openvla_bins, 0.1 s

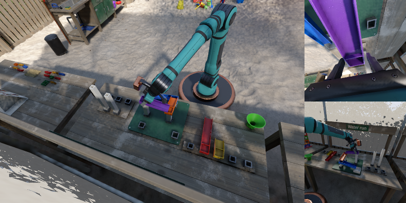R -48 -11 878, -43 36 83, -35 78 -52, 66. Camera 893, -11 -58 -81

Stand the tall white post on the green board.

124 119 119 127 120 117 152
